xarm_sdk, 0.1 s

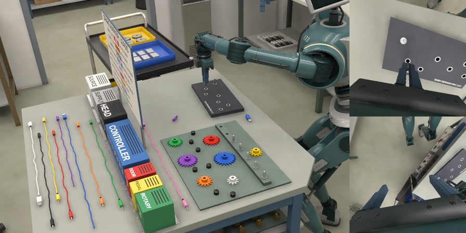R 355 -218 351, 0 0 -100, 0 100 0, 110. L 572 65 69, 0 0 -100, -65 76 0, 9. Base. Camera -62 1774 986, 37 -77 -52, -92 -38 -8
right.set_servo_cartesian([355.0, -218.1, 351.4, -180.0, 0.0, 180.0])
right.set_gripper_position(850)
left.set_servo_cartesian([571.7, 65.2, 68.6, 179.9, -0.1, -139.3])
left.set_gripper_position(67)
base.move(0.0, 0.0, 0.0)

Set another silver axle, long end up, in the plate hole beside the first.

right.set_servo_cartesian([354.9, -218.2, 351.4, -180.0, 0.0, 180.0])
left.set_servo_cartesian([571.7, 65.2, 64.6, 180.0, 0.0, -139.3])
left.set_gripper_position(0)
